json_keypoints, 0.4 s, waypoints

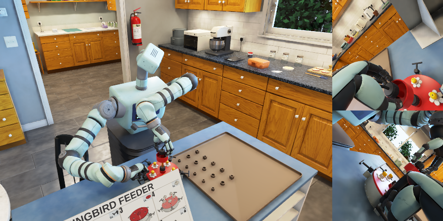R 486 -230 41, -4 42 -91, -8 90 42, 0, tips 18 37 68, 15 40 104, 5 37 63. L 502 -139 149, 0 -1 -100, -93 -36 0, 38, tips 13 -14 105, 20 -65 105, 5 -64 105. Base. Camera 1172 -576 752, -74 50 -45, 57 82 -1
{"right": {"points": [490.1, -280.7, 150.0, 486.4, -239.1, 37.0, 484.7, -221.0, 45.5], "thumb": [17.6, 37.2, 67.6], "index": [14.9, 39.6, 104.4], "middle": [4.9, 36.6, 62.9]}, "left": {"points": [501.6, -137.9, 268.8, 475.1, -149.2, 148.8, 529.0, -128.4, 148.8], "thumb": [13.1, -14.1, 104.6], "index": [19.6, -64.7, 105.0], "middle": [4.9, -64.3, 105.1]}, "base": [0.0, 0.0, 0.000]}

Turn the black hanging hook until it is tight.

{"right": {"points": [489.7, -281.6, 149.9, 486.0, -239.9, 37.1, 484.4, -221.8, 45.5], "thumb": [18.2, 37.2, 67.2], "index": [14.8, 39.5, 105.0], "middle": [4.9, 36.6, 62.8]}, "left": {"points": [501.0, -138.8, 269.0, 479.3, -148.0, 149.0, 523.3, -131.1, 149.0], "thumb": [13.1, -19.1, 104.6], "index": [19.6, -60.7, 105.0], "middle": [5.1, -58.4, 105.1]}, "base": [0.1, 0.0, 0.000]}
